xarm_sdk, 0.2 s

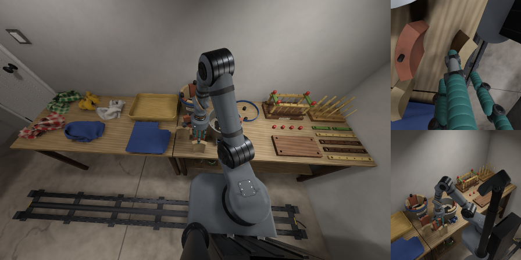R 426 173 156, -10 0 -99, -50 -87 5, 49. Base. Camera 9 173 900, 54 3 -84, 6 -100 0
arm.set_servo_cartesian([426.0, 172.8, 156.1, 177.1, 5.1, -30.0])
arm.set_gripper_position(326)
base.move(0.0, 0.0, 0.0)

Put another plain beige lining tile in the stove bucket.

arm.set_servo_cartesian([423.8, 168.6, 136.2, 176.9, 5.4, -30.0])
base.move(0.0, -0.1, 0.0)
